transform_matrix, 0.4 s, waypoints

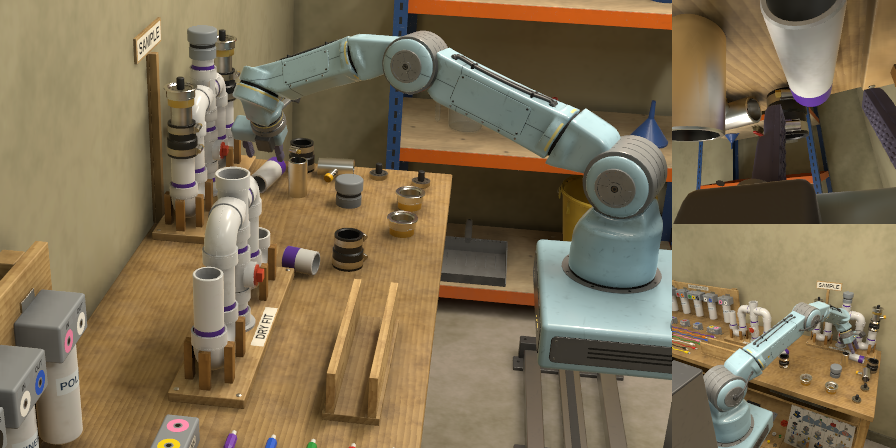R 701 -319 71, -10 -49 -87, 98 -19 0, 54. Base. Camera 320 1758 903, 11 -90 -42, -99 -14 3
matrix: 0.166 0.981 -0.097 0.701 0.851 -0.192 -0.488 -0.319 -0.498 -0.002 -0.867 0.071; gripper: 0.054
base: 0.000 0.000 0.000

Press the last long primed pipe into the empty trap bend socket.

matrix: 0.167 0.981 -0.094 0.702 0.851 -0.192 -0.489 -0.319 -0.498 0.001 -0.867 0.063; gripper: 0.048
